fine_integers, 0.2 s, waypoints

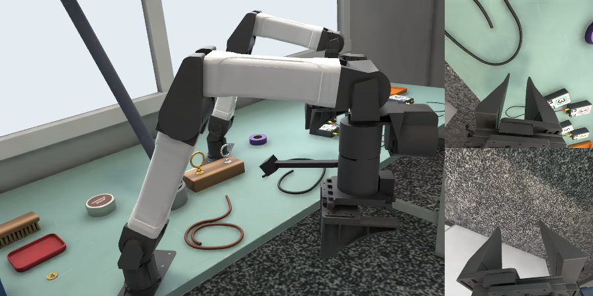R 399 -298 120, -5 -3 -100, -3 100 -3, 75. L 355 271 96, -11 1 -99, -35 94 5, 35. Camera 407 -840 504, -26 89 -37, 97 23 -12
39857,-29788,12004,418,-30913,496,7500,35545,27051,9604,5368,-29835,-512,3500

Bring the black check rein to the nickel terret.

39859,-29785,12004,418,-30913,496,7500,27599,21935,7531,14504,-26993,-1110,3000
